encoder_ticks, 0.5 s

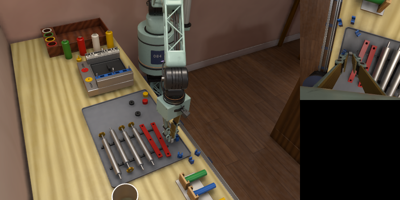R joints 4 52 79 0 50 -30, 953 -65 42, 0 0 -100, 45 -90 0, 18. Torso joints 34. Base. Camera 1701 -249 980, -73 8 -68, 11 99 0
2094,2636,2942,2048,2614,1701,18,34,0,0,2048

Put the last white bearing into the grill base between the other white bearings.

2094,2636,2942,2048,2614,1701,0,34,0,0,2048
